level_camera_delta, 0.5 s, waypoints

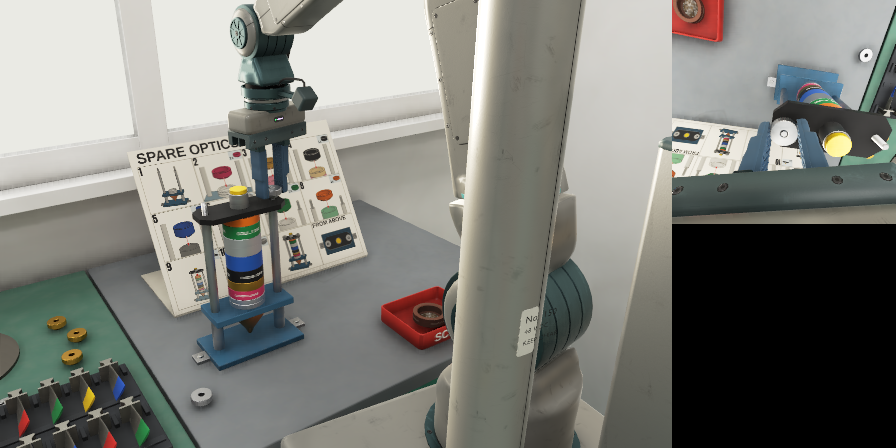R -101 287 834, 0 100 0, -67 0 -74, 27. Camera 541, -1 39 92, 100 1 0

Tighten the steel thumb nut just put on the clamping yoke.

R500500500500484500512
